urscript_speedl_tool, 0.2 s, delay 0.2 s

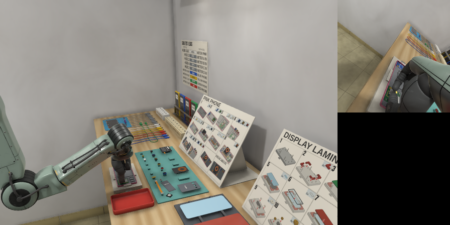R -221 577 986, 5 100 0, -25 1 97, 1, tips 22 41 129, 24 69 131, 8 53 83, -13 49 74. Camera 603, -2 29 96, 100 5 0

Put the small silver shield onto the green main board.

speedl(in_tool([0.000, 0.000, 0.000, 0.00, 0.00, 0.00]), a=5)
rq_move(255)
set_thumb([0.000, 0.000, 0.000])
set_index([0.000, 0.000, 0.000])
set_middle([0.000, 0.000, 0.000])
set_ring([0.000, 0.000, 0.000])
